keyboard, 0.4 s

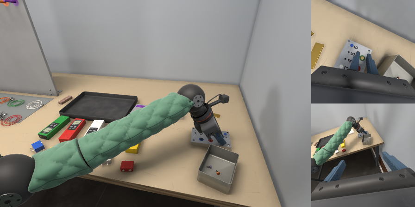R 20 203 -14, 26 49 83, 95 3 -31, 110. L 220 447 474, 58 82 -1, -2 0 -100, 20. Camera 479, -2 52 85, 100 3 0

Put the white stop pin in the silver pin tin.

L> a16 r21 w26 q1
